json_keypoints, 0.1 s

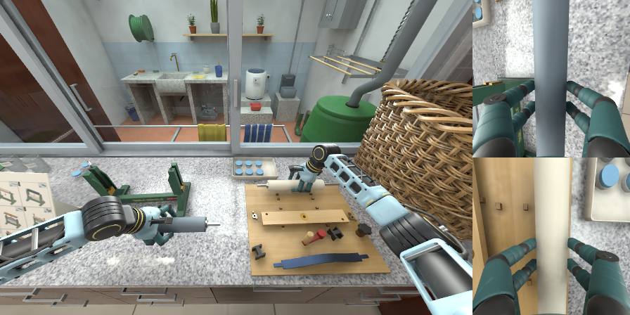R 608 -282 67, 16 21 -97, 99 1 16, 41, tips 19 -27 130, 19 30 131, -19 30 131, -19 -28 131. L 398 224 121, 37 -21 -90, -93 0 -38, 41, tips 19 28 130, 19 -30 131, -19 -29 131, -19 28 131. Base. Camera 143 -1 630, 76 -1 -65, -2 -100 0
{"right": {"points": [589.0, -306.5, 182.6, 578.1, -282.0, 61.7, 638.0, -281.6, 71.7], "thumb": [18.8, -27.2, 130.0], "index": [18.6, 29.7, 130.8], "middle": [-18.6, 29.7, 130.9], "ring": [-18.6, -27.8, 130.6]}, "left": {"points": [353.7, 249.5, 230.0, 369.9, 224.1, 109.8, 426.5, 223.9, 133.1], "thumb": [18.5, 27.7, 130.4], "index": [18.6, -29.7, 130.8], "middle": [-18.6, -29.4, 130.9], "ring": [-18.6, 27.8, 130.8]}, "base": [0.0, 0.0, 0.000]}

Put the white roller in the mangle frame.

{"right": {"points": [544.3, -297.0, 229.6, 546.5, -271.5, 110.2, 591.0, -271.3, 119.7], "thumb": [18.8, -6.3, 123.8], "index": [18.6, -2.7, 118.3], "middle": [-18.6, -2.8, 118.4], "ring": [-18.6, 2.2, 119.5]}, "left": {"points": [351.6, 249.7, 232.6, 375.3, 224.3, 115.5, 417.5, 224.1, 132.9], "thumb": [18.7, 9.0, 125.1], "index": [19.6, 0.3, 119.8], "middle": [-17.6, 0.6, 119.9], "ring": [-17.6, -1.1, 119.8]}, "base": [0.1, 0.1, 0.000]}
